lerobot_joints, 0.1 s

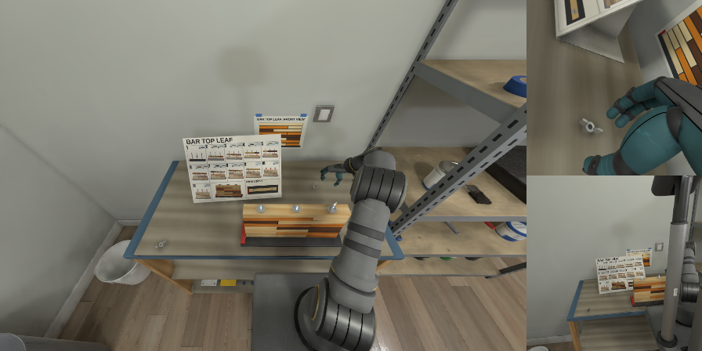R joints 20 44 -12 77 51 64 -106, 544 -142 115, -1 0 -100, 62 79 0, 45, tips 13 11 104, 18 68 105, 4 68 105. Torso joints 591. Base. Head 0 47. Camera 20 158 713, 68 0 -73, 0 -100 0
{"j1.pos": 20.2, "j2.pos": 43.7, "j3.pos": -12.2, "j4.pos": 77.0, "j5.pos": 51.1, "j6.pos": 64.4, "j7.pos": -105.6, "grip.pos": 56, "thumb_x.pos": 12.6, "thumb_y.pos": 10.9, "thumb_z.pos": 104.4, "index_x.pos": 17.9, "index_y.pos": 68.3, "index_z.pos": 105.4, "middle_x.pos": 3.5, "middle_y.pos": 68.2, "middle_z.pos": 105.3, "t1.pos": 590.7, "forward.pos": 0.0, "left.pos": 0.0, "turn_left.pos": 0.0, "pan.pos": 0.0, "tilt.pos": 46.9}

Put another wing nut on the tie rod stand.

{"j1.pos": 18.1, "j2.pos": 55.4, "j3.pos": -9.3, "j4.pos": 62.5, "j5.pos": 48.8, "j6.pos": 68.5, "j7.pos": -107.5, "grip.pos": 56, "thumb_x.pos": 12.8, "thumb_y.pos": 10.8, "thumb_z.pos": 104.4, "index_x.pos": 17.9, "index_y.pos": 68.8, "index_z.pos": 105.4, "middle_x.pos": 2.7, "middle_y.pos": 68.4, "middle_z.pos": 105.1, "t1.pos": 590.7, "forward.pos": 0.0, "left.pos": 0.0, "turn_left.pos": 0.0, "pan.pos": 0.0, "tilt.pos": 46.9}
